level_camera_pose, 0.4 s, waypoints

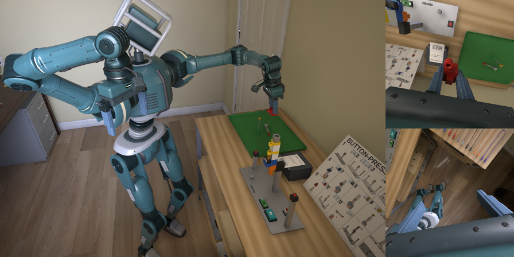R -188 369 602, 0 100 0, -57 0 -82, 110. L 336 584 1004, 17 99 0, -13 2 99, 26. Base. Camera 916, -2 56 83, 100 4 0
R453592400500600500443500418110 L584646501517599500487502599026 B500500500

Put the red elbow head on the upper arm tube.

L584637468518598501482502598000
